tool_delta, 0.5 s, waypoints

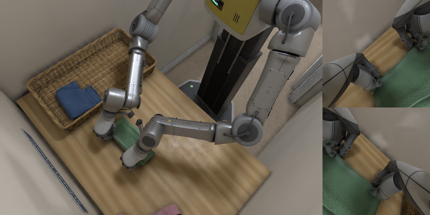R -178 1059 398, 7 99 10, -61 12 -79, 2, tips 16 37 135, 25 55 136, 7 56 137, -11 51 131. L -66 1058 284, 10 99 7, 80 -12 59, 1, tips 16 -39 136, 26 -55 136, 7 -57 138, -11 -51 132. Base. Camera 1089, 5 89 46, 100 -6 0

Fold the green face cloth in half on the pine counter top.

R501494490498500500498t503523492i497489496m499492496r500500500 L500506490502500500499t503475491i497511496m499511495r500500500 B500500500
